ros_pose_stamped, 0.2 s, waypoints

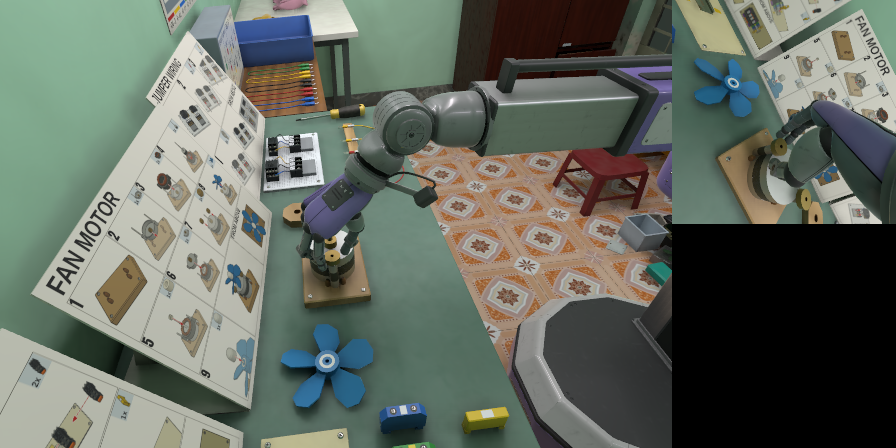R 813 75 88, 7 -18 -98, 91 41 -1, 30, tips 15 24 122, 24 69 123, 6 70 122, -8 31 75, -18 31 67. Base. Camera 816 528 538, -2 -76 -65, -99 9 -7
pose: {position: {x: 0.8128, y: 0.0753, z: 0.0882}, orientation: {x: 0.539, y: 0.837, z: -0.056, w: 0.076}}
gripper: {position: 0.0305}
thumb: {thumb_x: 0.0147, thumb_y: 0.0242, thumb_z: 0.1218}
index: {index_x: 0.0237, index_y: 0.0695, index_z: 0.1229}
middle: {middle_x: 0.0059, middle_y: 0.0699, middle_z: 0.1224}
ring: {ring_x: -0.0083, ring_y: 0.0308, ring_z: 0.0754}
little: {little_x: -0.0178, little_y: 0.0310, little_z: 0.0668}
base: {forward: 0.0000, left: 0.0000, turn_left: 0.000}

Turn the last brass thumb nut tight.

pose: {position: {x: 0.8129, y: 0.0747, z: 0.0878}, orientation: {x: 0.329, y: 0.940, z: -0.030, w: 0.082}}
gripper: {position: 0.0279}
thumb: {thumb_x: 0.0147, thumb_y: 0.0263, thumb_z: 0.1217}
index: {index_x: 0.0237, index_y: 0.0683, index_z: 0.1229}
middle: {middle_x: 0.0058, middle_y: 0.0687, middle_z: 0.1230}
ring: {ring_x: -0.0083, ring_y: 0.0310, ring_z: 0.0774}
little: {little_x: -0.0181, little_y: 0.0314, little_z: 0.0693}
base: {forward: -0.0001, left: 0.0000, turn_left: 0.000}
